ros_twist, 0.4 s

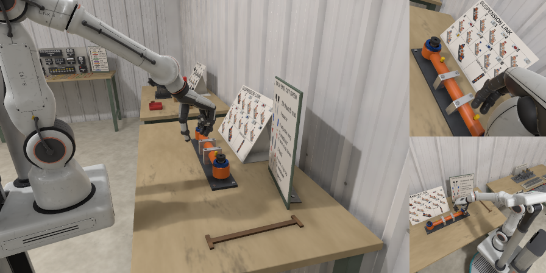R 528 91 184, -1 0 -100, 95 32 -1, 61, tips 21 25 177, 33 107 178, 9 108 178, -14 57 94, -30 56 84. Base. Camera 201 -772 549, 36 85 -38, 92 -40 -3

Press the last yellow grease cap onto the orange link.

finished: true
